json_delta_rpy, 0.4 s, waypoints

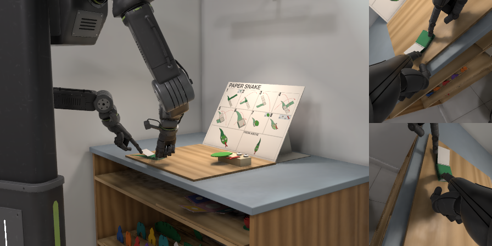R 404 -155 16, -16 -12 -98, 78 59 -19, 0, tips 22 70 73, 22 124 77, 5 34 54, -8 31 49, -20 31 46. L 392 14 34, -21 12 -97, -85 46 24, 0, tips 22 -70 73, 22 -121 81, 4 -34 53, -8 -32 49, -20 -31 45. Base. Camera -969 -843 381, 90 40 -15, 40 -92 -1

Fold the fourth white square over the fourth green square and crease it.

{"right": {"position": {"x": -0.6, "y": -0.8, "z": -2.4}, "rotation": {"roll": -0.6, "pitch": 0.7, "yaw": 0.1}, "index": {"index_x": 0.1, "index_y": -3.2, "index_z": 4.4}, "middle": {"middle_x": 0.0, "middle_y": 0.0, "middle_z": -0.1}, "ring": {"ring_x": 0.2, "ring_y": 0.0, "ring_z": -0.1}, "little": {"little_x": 0.0, "little_y": 0.1, "little_z": 0.0}}, "left": {"position": {"x": 6.3, "y": 5.5, "z": -21.1}, "rotation": {"roll": -3.1, "pitch": -4.8, "yaw": 9.1}, "thumb": {"thumb_x": 0.4, "thumb_y": 0.0, "thumb_z": 0.1}, "index": {"index_x": -0.3, "index_y": -0.7, "index_z": 0.0}, "middle": {"middle_x": 0.0, "middle_y": 0.0, "middle_z": -0.1}, "ring": {"ring_x": 0.0, "ring_y": 0.0, "ring_z": -0.1}, "little": {"little_x": 0.1, "little_y": 0.0, "little_z": 0.0}}, "base": {"forward": 0.1, "left": 0.0, "turn_left": 0.0}}
